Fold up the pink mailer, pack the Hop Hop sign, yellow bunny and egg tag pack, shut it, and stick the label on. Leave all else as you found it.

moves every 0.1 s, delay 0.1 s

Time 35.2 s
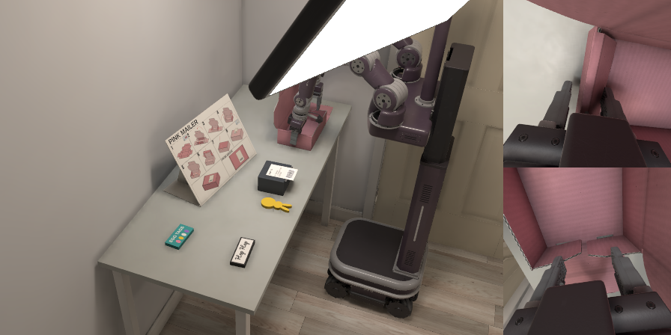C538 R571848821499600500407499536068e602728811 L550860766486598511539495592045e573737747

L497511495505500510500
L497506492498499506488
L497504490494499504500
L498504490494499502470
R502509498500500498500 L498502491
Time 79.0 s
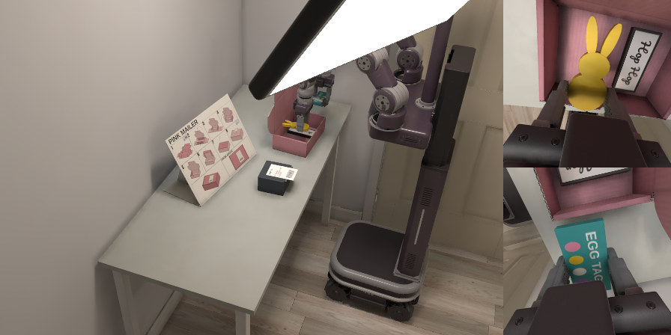C538 R582834817500600500410500544056e611714806 L557841767500600500543500590054e582722743

L502529502
L501531500
L501532499
L501530499
L501522499
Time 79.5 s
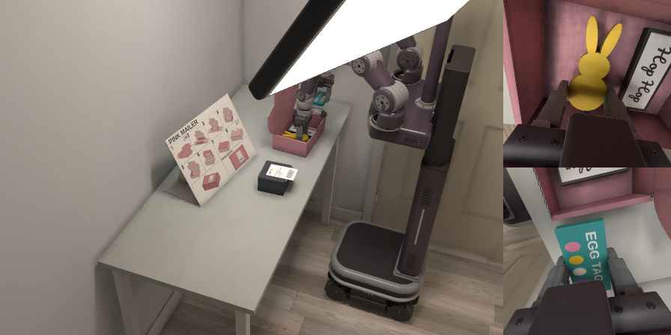C538 R582834817500600500410500544056e611714806 L558860768500600499543501590054e578738748

L500513500
L501507499
L501503499501500500514
hold
hold
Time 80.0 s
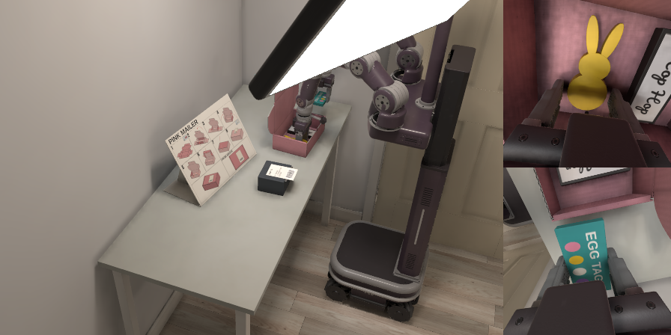C538 R582834817500600500410500544056e611714806 L558864768500600500543500590068e577742749

hold
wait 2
L501490500
L501479500
L501469499
L501463499
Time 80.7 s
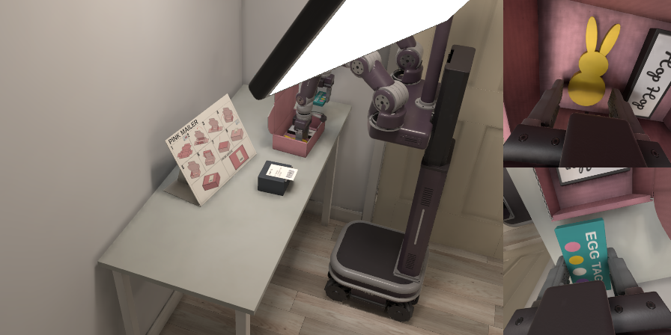C538 R582835818500600500410500544056e611714806 L558858768500600500543500590068e578734747

L501460499
L499461497500499500476
L492463487503499498500
R499499496500499500500 L484466475506499495469
R490500479 L479470467508498495500
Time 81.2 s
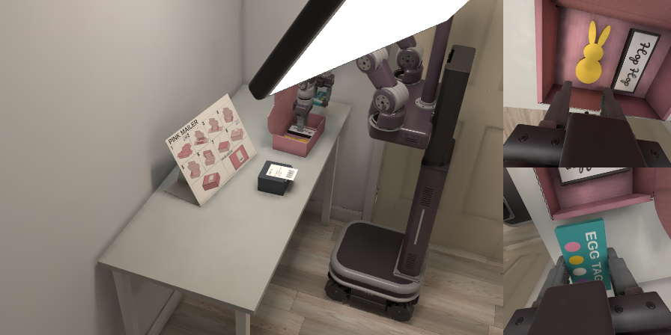C538 R582835818500600500410500544056e611714806 L556838764501600504542496590029e580718737

R481501461500498500500 L476474464509498495484
R477502452500497500500 L473477464510498496500
R476502452 L471480466511498497495
R475503454 L467483470511498498500
R472505456 L462487475511499499500
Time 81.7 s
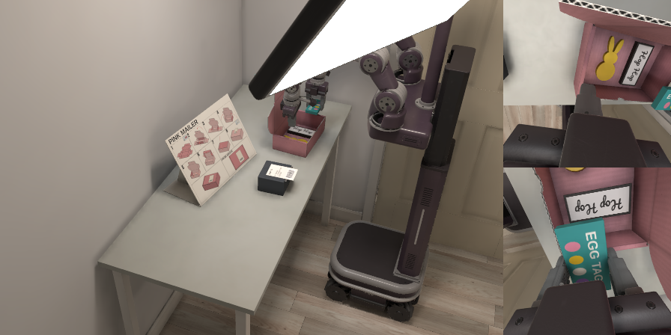C538 R571836797501600501409500541056e604718790 L541825746509597524538475589000e574713717

R469510460499501500500 L457492482512501500500
R468512466499502501500 L455496490512502501500
R480508479499502501500 L458497503507502501500
L466496514
R501499500 L482496513
